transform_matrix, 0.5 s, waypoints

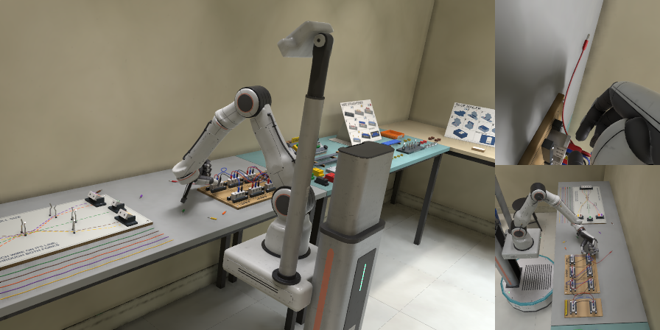R 598 -178 60, -18 -92 -36, 98 -20 0, 7, tips 24 46 154, 25 87 157, 9 62 103, -14 59 90, -30 55 81. Base. Camera -766 1263 785, 61 -73 -31, -74 -66 12
matrix: 0.068 0.981 -0.184 0.598 0.351 -0.196 -0.916 -0.178 -0.934 -0.003 -0.357 0.060; gripper: 0.007; thumb: 0.024 0.046 0.154; index: 0.025 0.087 0.157; middle: 0.009 0.062 0.103; ring: -0.014 0.059 0.090; little: -0.030 0.055 0.081
base: 0.000 0.000 0.000

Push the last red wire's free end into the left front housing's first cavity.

matrix: 0.068 0.981 -0.184 0.601 0.351 -0.196 -0.916 -0.162 -0.934 -0.003 -0.357 0.070; index: 0.025 0.086 0.157; middle: 0.009 0.062 0.105; ring: -0.014 0.058 0.093; little: -0.030 0.055 0.084
